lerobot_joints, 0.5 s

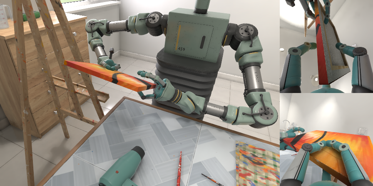R joints 43 80 -87 125 55 65 70, 435 -263 217, 71 57 41, 69 -69 -22, 0, tips 0 -7 146, 6 2 145, -9 5 147. L joints 49 26 -84 114 80 34 -74, 435 -124 212, 36 -83 43, 53 -20 -83, 58, tips 0 37 146, 32 -18 146, -32 -19 146. Torso joints 271. Camera 1013 120 559, -77 -32 -55, -42 91 5
{"right_j1.pos": 43.4, "right_j2.pos": 80.0, "right_j3.pos": -86.9, "right_j4.pos": 125.1, "right_j5.pos": 54.9, "right_j6.pos": 64.8, "right_j7.pos": 70.2, "right_grip.pos": 0, "right_thumb_x.pos": 0.0, "right_thumb_y.pos": -7.3, "right_thumb_z.pos": 146.0, "right_index_x.pos": 5.9, "right_index_y.pos": 1.7, "right_index_z.pos": 145.3, "right_middle_x.pos": -9.0, "right_middle_y.pos": 5.5, "right_middle_z.pos": 147.0, "left_j1.pos": 49.2, "left_j2.pos": 25.6, "left_j3.pos": -84.1, "left_j4.pos": 114.1, "left_j5.pos": 80.1, "left_j6.pos": 33.6, "left_j7.pos": -74.4, "left_grip.pos": 41, "left_thumb_x.pos": 0.0, "left_thumb_y.pos": 37.0, "left_thumb_z.pos": 146.4, "left_index_x.pos": 31.9, "left_index_y.pos": -18.4, "left_index_z.pos": 146.3, "left_middle_x.pos": -31.8, "left_middle_y.pos": -18.9, "left_middle_z.pos": 146.1, "t1.pos": 271.2}

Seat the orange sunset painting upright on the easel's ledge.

{"right_j1.pos": 43.5, "right_j2.pos": 82.0, "right_j3.pos": -87.1, "right_j4.pos": 125.5, "right_j5.pos": 53.6, "right_j6.pos": 64.0, "right_j7.pos": 71.8, "right_grip.pos": 7, "right_thumb_x.pos": 0.0, "right_thumb_y.pos": 7.8, "right_thumb_z.pos": 136.9, "right_index_x.pos": -13.4, "right_index_y.pos": -7.3, "right_index_z.pos": 132.0, "right_middle_x.pos": 14.0, "right_middle_y.pos": -7.7, "right_middle_z.pos": 131.0, "left_j1.pos": 45.7, "left_j2.pos": 29.3, "left_j3.pos": -86.0, "left_j4.pos": 115.9, "left_j5.pos": 71.9, "left_j6.pos": 36.1, "left_j7.pos": -71.1, "left_grip.pos": 41, "left_thumb_x.pos": 0.0, "left_thumb_y.pos": 37.4, "left_thumb_z.pos": 146.4, "left_index_x.pos": 32.2, "left_index_y.pos": -18.5, "left_index_z.pos": 146.3, "left_middle_x.pos": -32.0, "left_middle_y.pos": -18.8, "left_middle_z.pos": 146.0, "t1.pos": 271.2}
